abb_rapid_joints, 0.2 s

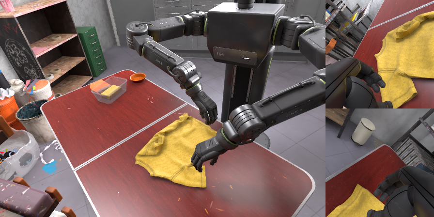R joints 96 32 -109 115 87 -37 0, 416 21 85, 1 0 -100, 13 99 0, 24, tips 13 21 104, 18 58 105, 3 58 105, -10 58 102, -23 59 92. L joints 95 36 -111 81 110 -37 -21, 604 110 76, 0 0 -100, -55 83 0, 24, tips 13 -22 104, 18 -58 105, 4 -58 105, -10 -58 102, -23 -60 92. Torso joints 567. Base. Camera 987 291 619, -60 -52 -60, -59 80 -10
T_ROB_R: MoveAbsJ [95.7,32.1,-108.6,114.8,87.4,-36.7,0.0], vmax, fine, tool0;
T_ROB_R: g_MoveTo 23.7;
T_ROB_R: Set_thumb [12.6,21.4,104.2];
T_ROB_R: Set_index [17.5,57.8,105.4];
T_ROB_R: Set_middle [3.3,57.7,105.3];
T_ROB_R: Set_ring [-10.2,58.3,102.4];
T_ROB_R: Set_little [-23.4,59.2,91.6];
T_ROB_L: MoveAbsJ [94.5,36.0,-110.8,80.9,110.0,-36.9,-21.4], vmax, fine, tool0;
T_ROB_L: g_MoveTo 23.8;
T_ROB_L: Set_thumb [12.7,-21.5,104.2];
T_ROB_L: Set_index [17.7,-57.7,105.2];
T_ROB_L: Set_middle [3.6,-58.1,104.9];
T_ROB_L: Set_ring [-10.4,-58.1,101.9];
T_ROB_L: Set_little [-22.7,-60.0,92.0];
Set_torso [567.0];
Set_base [0.0,0.0,0.0];

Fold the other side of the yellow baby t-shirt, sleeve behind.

T_ROB_R: MoveAbsJ [91.9,26.6,-109.1,111.0,85.5,-34.8,-2.0], vmax, fine, tool0;
T_ROB_R: g_MoveTo 23.8;
T_ROB_R: Set_thumb [12.9,21.6,104.4];
T_ROB_R: Set_ring [-10.2,58.4,102.3];
T_ROB_R: Set_little [-23.3,58.6,91.7];
T_ROB_L: MoveAbsJ [89.6,32.8,-107.8,74.3,112.5,-37.5,-28.7], vmax, fine, tool0;
T_ROB_L: g_MoveTo 23.7;
T_ROB_L: Set_thumb [12.8,-21.2,104.3];
T_ROB_L: Set_index [17.6,-58.0,105.2];
T_ROB_L: Set_ring [-10.4,-58.5,101.9];
T_ROB_L: Set_little [-22.7,-60.3,92.0];
